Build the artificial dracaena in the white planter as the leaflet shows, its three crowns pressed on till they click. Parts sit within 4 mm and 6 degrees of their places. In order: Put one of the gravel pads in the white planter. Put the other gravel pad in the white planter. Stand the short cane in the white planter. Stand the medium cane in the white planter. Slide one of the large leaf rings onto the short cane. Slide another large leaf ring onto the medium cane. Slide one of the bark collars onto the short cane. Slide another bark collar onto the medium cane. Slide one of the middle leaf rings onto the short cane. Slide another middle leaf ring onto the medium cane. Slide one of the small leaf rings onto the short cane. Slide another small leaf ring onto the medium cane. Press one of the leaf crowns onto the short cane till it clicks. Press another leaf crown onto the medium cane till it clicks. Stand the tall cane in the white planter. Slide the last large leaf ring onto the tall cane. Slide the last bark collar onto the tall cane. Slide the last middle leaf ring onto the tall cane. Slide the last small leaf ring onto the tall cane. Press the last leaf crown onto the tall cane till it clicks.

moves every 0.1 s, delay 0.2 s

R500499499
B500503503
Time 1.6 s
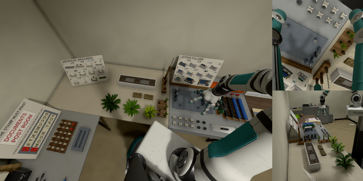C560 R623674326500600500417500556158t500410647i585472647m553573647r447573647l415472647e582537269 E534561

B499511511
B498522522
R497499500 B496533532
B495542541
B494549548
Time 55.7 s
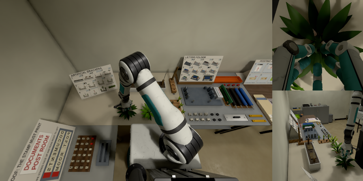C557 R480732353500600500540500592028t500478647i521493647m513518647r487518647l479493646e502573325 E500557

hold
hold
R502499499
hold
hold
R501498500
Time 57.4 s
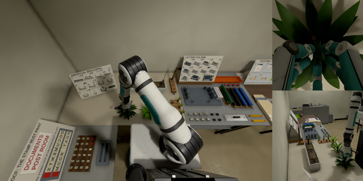C557 R480740353500600500540500592028t500478647i521493647m513518647r487518647l479493646e499580328 E500557

Rt500501500i498501500m499498500r502498500l501500500
Rt500505500i495502500m497495500r504495500l504501500
Ri494502499l504501500
Rt500505500i494502499m496495499r504495499l504501500
Rt500505500i495502499m497496499r503495499l505502500
Rt500504500i496501500
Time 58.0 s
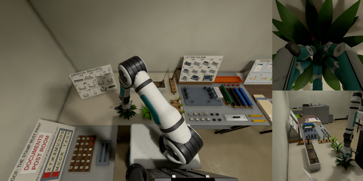C557 R480740353500600500540500592019t500482647i517495647m510514647r490514647l482494647e499580329 E500557

Rt500501499i499500499m499499499r501498499l501500499
Rt500504497i494502496m496494496r505494496l506502496
Rt500508495i489503493m493490493r508490492l511503493
Rt500510494i487504492m491488492r509488491l513504492
Rm491489492l512504493
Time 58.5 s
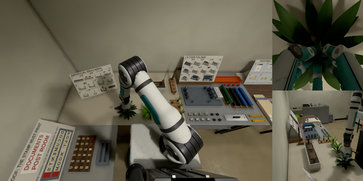C557 R480740353500600500540500592014t500485647i514496646m509511647r491512647l485495646e499580329 E500557

hold
Rt500509495
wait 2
R501487499
R501476500
R502470503
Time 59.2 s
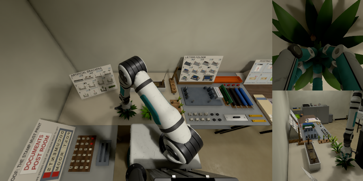C557 R480740353500600500540500592011t500486646i513496646m508510646r492511646l486496646e499580329 E500557

R502469508
R504467519l512502493
R506466531
R508466540
R508467542
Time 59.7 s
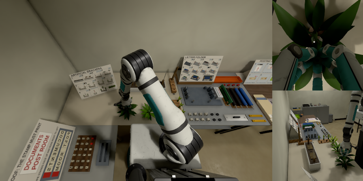C557 R480725357500600500540500592011t500486646i513496646m508510646r492511646l486495646e505569325 E500557

R508468543
R508469544
R508471545
R508472545
R509472545
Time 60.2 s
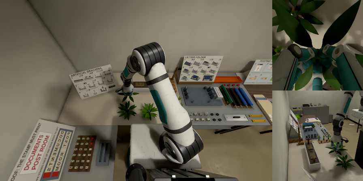C557 R484708380499600500540500592011t500486646i513496646m508510646r492511646l486495645e514563327 E500557

R509472546
R509473547500501500500
R509475547i487502493m490490492r509490492l511503494
R509478546
R508482544
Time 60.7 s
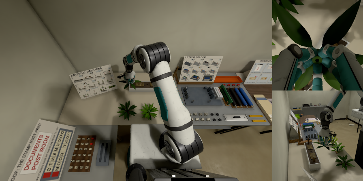C557 R488694406500600500540501591011t500486646i513496646m508510646r492511646l486495645e520567333 E500557

R507490535
R506499525
R503508513
R501514504
R501510499
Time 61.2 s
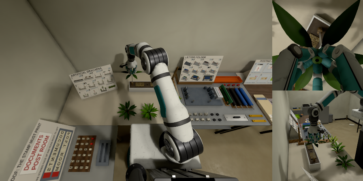C557 R492687426500600499541501591011t500486646i513496646m508510646r492511646l486495646e523579340 E500557

R501503499501500500500
hold
hold
hold
hold
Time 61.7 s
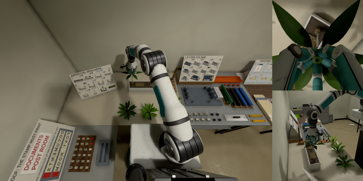C557 R492691428500600500541500591011t500486646i513496646m508510646r492511646l486495646e522582342 E500557

R501505498
R500511498499500500500
R500511499
R501508499
R502506499
R502506498
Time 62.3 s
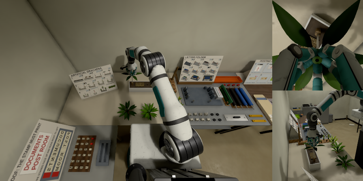C557 R491695428500600499541501591011t500486646i513496646m508510646r492511646l486495646e522585343 E500557

R501504499
hold
hold
hold
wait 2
R501498498
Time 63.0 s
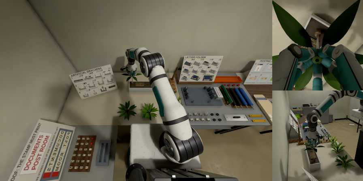C557 R492698428500600499541501591011t500486646i513496646m508510646r492511646l486495646e522587343 E500557

hold
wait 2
R501515499
R501531499
R501539499
R501537499
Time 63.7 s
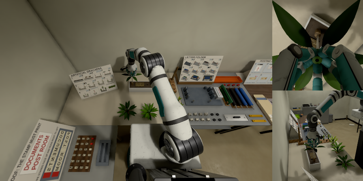C557 R491700428500600499541501591011t500486646i513496646m508510646r492511646l486495646e521588344 E500557

R501537498
R501535498
R501523499
R501510499t500507496i491502495m492493494r507492495l509502496
Rt500502499i497501499m497497499r502497499l503501499
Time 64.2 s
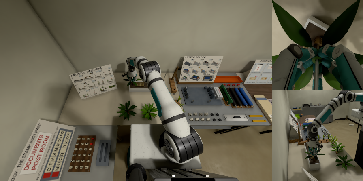C557 R491721427500600499541501591011t500486646i513496646m508510646r492511646l486495646e520603347 E500557

Rt500499500i501500500m501500500r500501500l500500499
Rm501500500l500500499
R501499499m500501499r500501499l499500499
Rt500499499i501500499m500501499
Rt500497500i503499500m501503500r498502500l497499500
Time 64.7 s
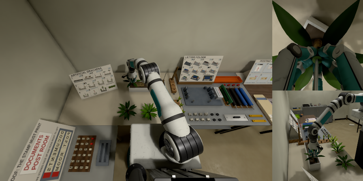C557 R491724428500600499541501591015t500484646i515495646m509511647r491512647l484495646e520605347 E500557

Rt500494500i506498500m504506500r496505500l495498501
Ri505498501
hold
Rl499500500
hold
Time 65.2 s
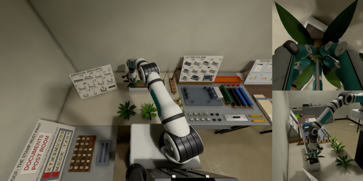C557 R491724428500600499541501591025t500479646i520494646m512516646r488516646l480493646e520605347 E500557

hold
R501486499
R501471499
R501456499
R502450498
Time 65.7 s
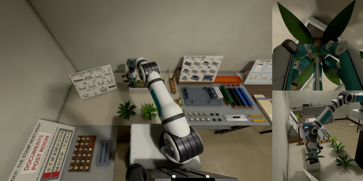C557 R492720428500600499541501591028t500478646i521493646m513518646r487518646l479493646e520603347 E500557

R501452499
R501460497
R500473492
R498486483500498500500
R496499468500496500500
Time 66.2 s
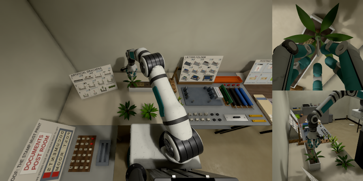C557 R491698427500600499541501591028t500478646i521493646m513518646r487518646l479493646e522586343 E500557

R494507456500495500500
R493514450500495500500
R493518449500494500500
R493521448500493500500
R493522449500493500500
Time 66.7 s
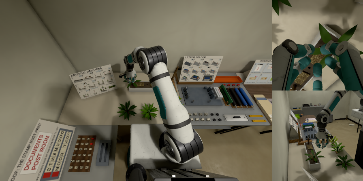C557 R488701407500600500533500594028t500478646i521493646m513518646r487518646l479493646e520573336 E500557

R493523449499493500500
R493524450499493500500
R493525450500492500500
R493526451500493500500
R493527452500493501500
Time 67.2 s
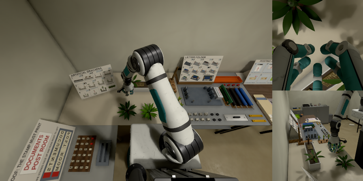C557 R484714380501600500520500598028t500478646i521493646m513518646r487518646l479493646e514567330 E500557

R494529453500493501500
R495531458500494500500
R496531465500496500500
R498527478500497501500
R500522490
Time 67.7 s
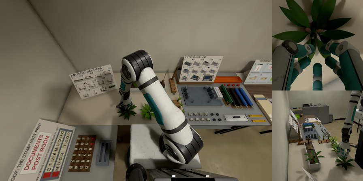C557 R480730357501600500508500600028t500478646i521493646m513518646r487518646l479493646e504571327 E500557

R500512497
R501504499500500500500
hold
hold
R500505500
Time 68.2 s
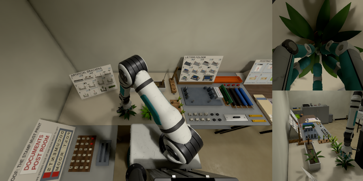C557 R480738353500600500506500600028t500478646i521493646m513518646r487518646l479493646e500578328 E500557

R500511501
R501515500
R501515499
R501512499
R501508499500499500500
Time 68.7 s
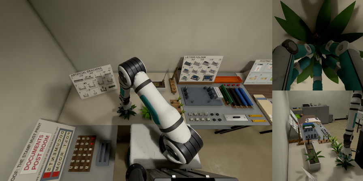C557 R480744353500600500506500600028t500478646i521493646m513518646r487518646l479493646e498584330 E500557

R500504500
R501501499
Ri499500500r501499500l501500500
Rt500502499i494502498m497496498r504495498l505501498
Rt500506497i490503495m494492495r506492495l510503495
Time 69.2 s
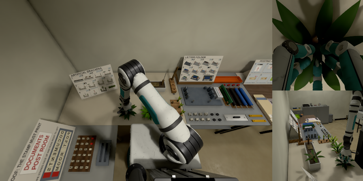C557 R480747353500600500506500600028t500479646i521493646m513518646r487518646l479493646e498586330 E500557

Rt500508497i488504494m492490494r507490494l512504494
Ri491503495
Rt500503499
hold
hold
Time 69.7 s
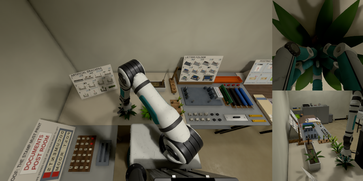C557 R480747353500600500506500600013t500485643i514495644m509512643r491511643l486495643e498586330 E500557

R501487499
R501476499
R501469499
R501468500
R504469502500501500500
R509472506
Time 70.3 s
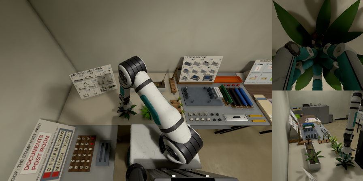C557 R480739353500600500506500600013t500485643i514495644m509512643r491511643l486495643e500579328 E500557

R519472513500502500500r505495496
R528471521500503500500
R534472526500503500500
R537473527499504500500r504495497
R538473527500504500500
